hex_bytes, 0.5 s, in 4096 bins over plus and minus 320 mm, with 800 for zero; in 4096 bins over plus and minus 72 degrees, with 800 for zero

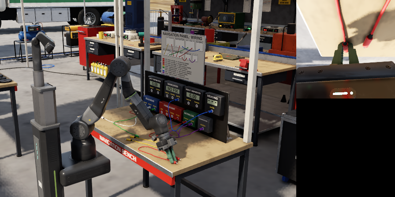R 133 861 1781, 35 88 -33, 69 0 73, 12. Base. Camera 878, 0 28 96, 100 0 0

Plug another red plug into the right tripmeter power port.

79C85A65B7B87F676EFFF800800800
